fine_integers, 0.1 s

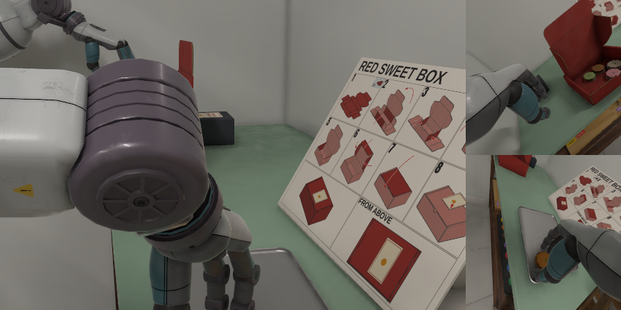R 697 -503 27, 2 2 -100, 63 77 3, 56, tips 22 20 153, 30 96 155, 6 97 155. L 649 409 173, 16 -3 -99, -96 22 -17, 24, tips 21 -36 153, 30 -80 154, 5 -80 154. Base. Camera 616 -917 318, 25 94 -25, 97 -25 0
69679,-50279,2711,10557,29479,375,5623,2165,1986,15310,2994,9609,15478,559,9687,15460,64891,40912,17299,-18934,23649,-1953,2411,2100,-3559,15298,2974,-7987,15410,533,-8034,15394,0,0,0

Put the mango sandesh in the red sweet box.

69689,-50226,2472,10554,29475,366,5384,2162,2115,15263,2993,9405,15432,561,9518,15418,64897,40900,17275,-18935,23652,-1952,2407,2115,-3551,15296,2975,-7913,15414,535,-8040,15391,2,2,2
